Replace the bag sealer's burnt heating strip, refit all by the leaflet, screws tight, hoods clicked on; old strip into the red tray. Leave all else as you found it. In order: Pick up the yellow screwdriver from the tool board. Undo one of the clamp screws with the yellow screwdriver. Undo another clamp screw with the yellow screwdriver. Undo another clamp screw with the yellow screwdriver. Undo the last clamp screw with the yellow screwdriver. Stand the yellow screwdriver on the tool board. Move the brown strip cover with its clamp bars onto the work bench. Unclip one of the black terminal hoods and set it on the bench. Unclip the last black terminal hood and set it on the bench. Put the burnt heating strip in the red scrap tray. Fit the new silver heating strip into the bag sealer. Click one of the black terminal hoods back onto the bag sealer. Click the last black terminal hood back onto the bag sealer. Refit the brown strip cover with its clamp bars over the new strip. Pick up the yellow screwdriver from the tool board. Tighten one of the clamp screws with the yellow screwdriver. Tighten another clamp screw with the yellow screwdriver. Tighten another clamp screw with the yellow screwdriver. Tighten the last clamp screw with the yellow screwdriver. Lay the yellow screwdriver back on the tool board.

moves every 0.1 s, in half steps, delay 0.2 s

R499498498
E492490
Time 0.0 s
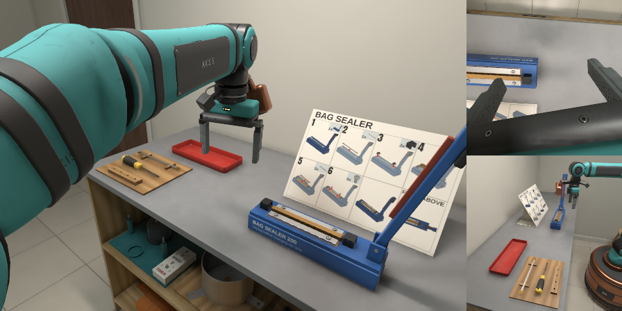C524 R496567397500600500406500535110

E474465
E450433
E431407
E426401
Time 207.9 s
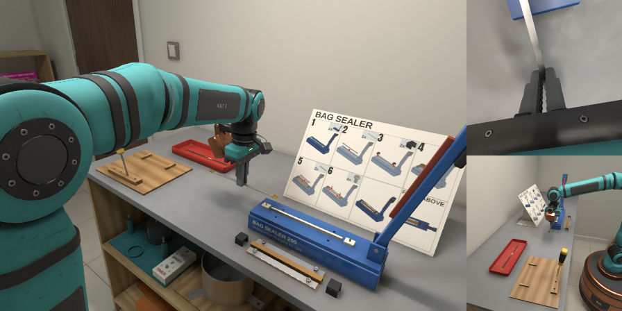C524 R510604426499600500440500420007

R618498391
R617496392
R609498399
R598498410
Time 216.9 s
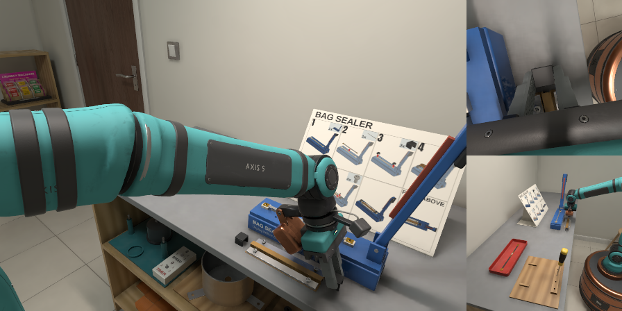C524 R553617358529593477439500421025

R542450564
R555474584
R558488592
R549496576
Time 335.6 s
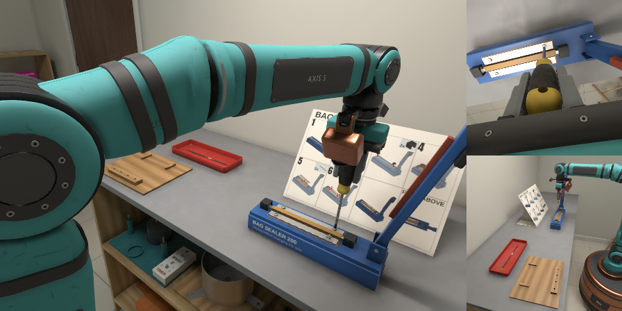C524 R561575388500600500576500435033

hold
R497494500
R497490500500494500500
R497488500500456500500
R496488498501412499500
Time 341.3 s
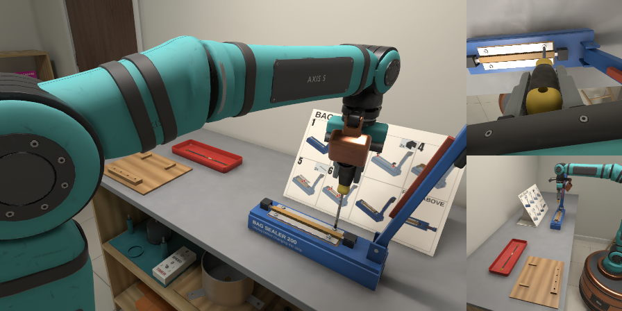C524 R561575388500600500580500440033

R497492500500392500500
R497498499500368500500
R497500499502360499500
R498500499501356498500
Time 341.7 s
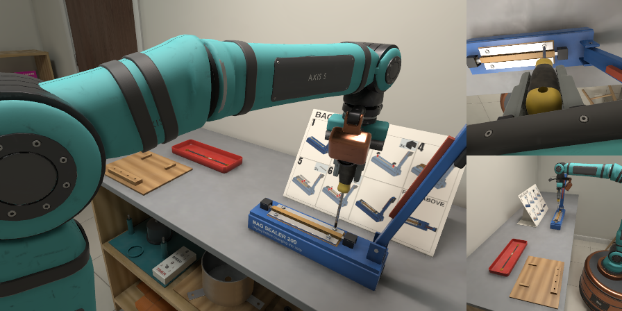C524 R561574388500600500594500467033

R498498498500356498500
R496496497500356498500
R496496499500356500500
R496496500500356500500
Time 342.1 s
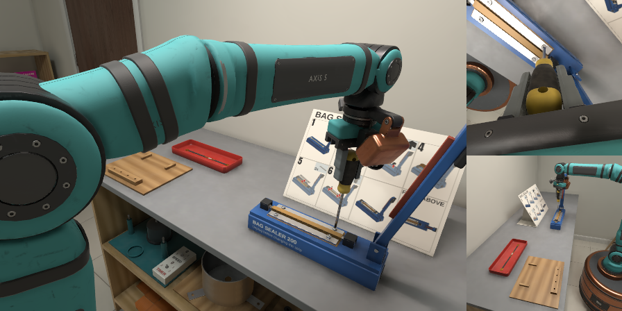C524 R561574388500600501593500535033

R497496500500356500500
R497496499502356499500
R497498499502356499500
R498498498502356500500
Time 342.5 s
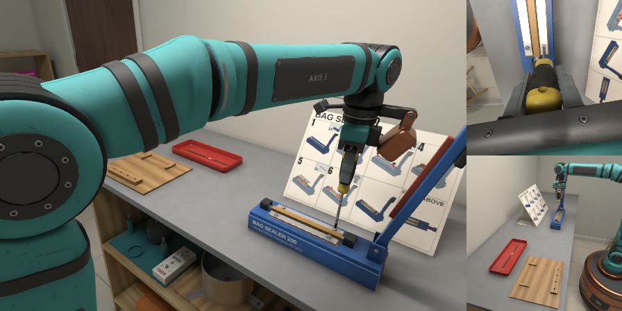C524 R561574388499600500539500592033

R498498498500356500500
R496496499500356500500
R496496498500356500500
R497496498500356500500
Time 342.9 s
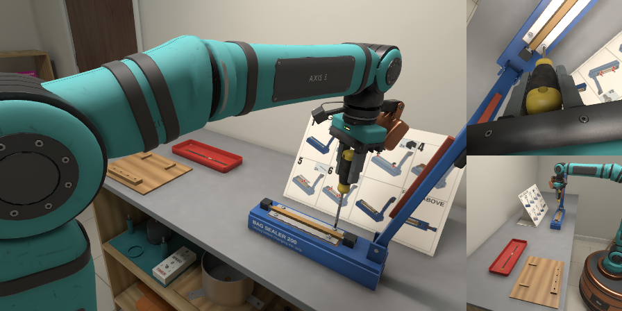C524 R561574388499600500451500587033

R497496497500356500500
R497496499500358500500
R497496499500358500500
R498498498500356500500
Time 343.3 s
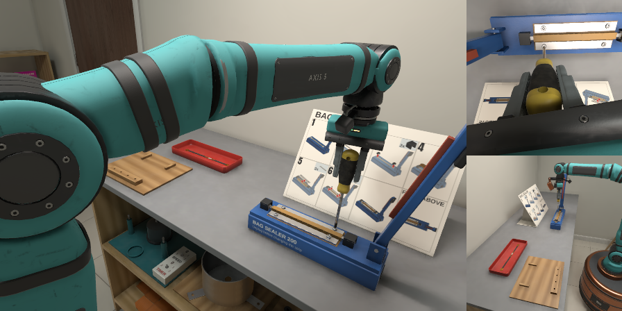C524 R561574388500600499406500535033

R498498498500356500500
R499498498500356500500
R498498499500376500500
R498502499500418500500
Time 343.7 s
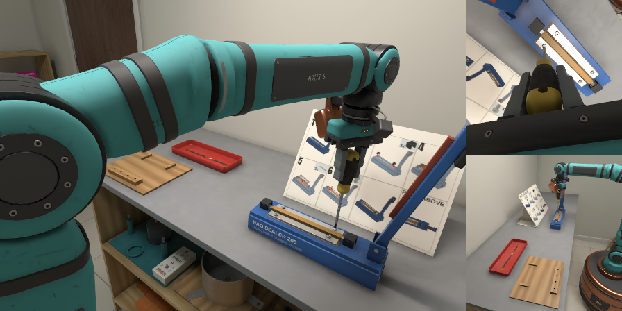C524 R561574388500600499415500448033

R497506500
hold
hold
R497502499
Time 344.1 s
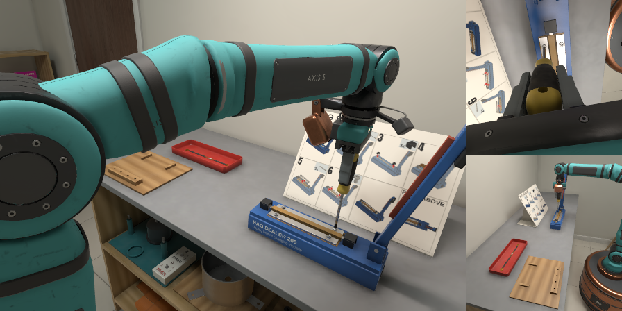C524 R561575388500600499446500416033

hold
hold
R497502499500546500500
R497502499500590500500
R497502499500628500500
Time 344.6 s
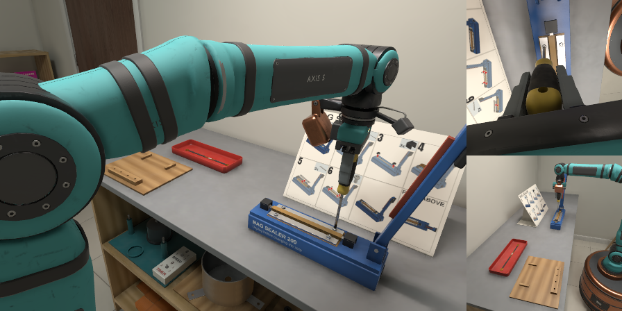C524 R561575388501600499444500417033

R499502499500640500500
R498502499500644500500
R498502499500646500500
R496502499500646498500
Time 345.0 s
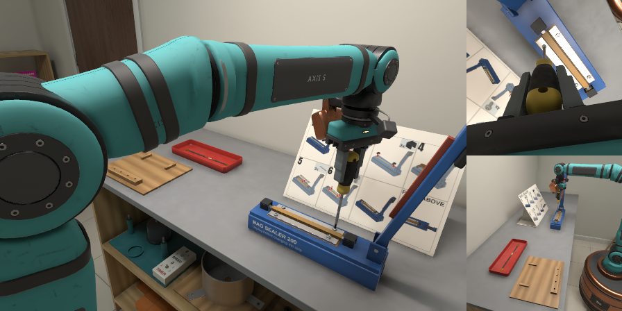C524 R561575388500600499403499475033

R496502500500646498500
R496502499502646498500
R497502499500646500500
R499502498500646500500
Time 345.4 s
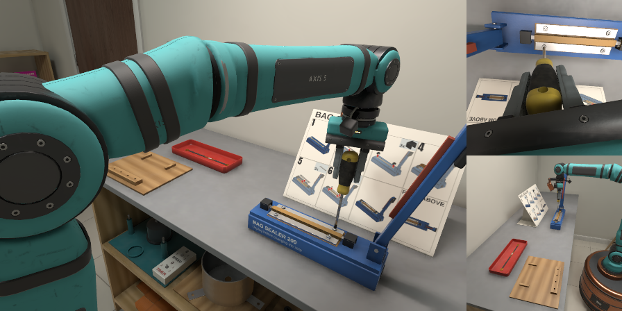C524 R561575388499600499410500544033

R497502500500646500500
R497502500500648500500
R498502499500648500500
R498502500500646500500
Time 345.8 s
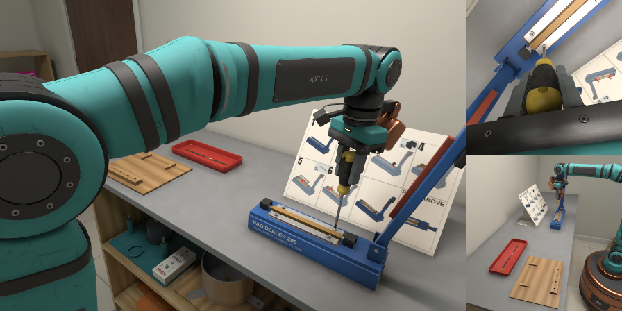C524 R561575388499600500480500598033

R498502500500646500500
R498502500500646500500
R498502501499646498500
R497502499500646500500
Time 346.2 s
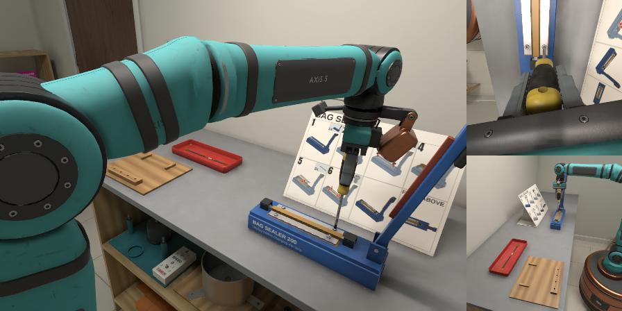C524 R561575388499600501557500582033

R499502499500646500500
R498502499500646500500
R498502499500646500500
R498502500500646500500
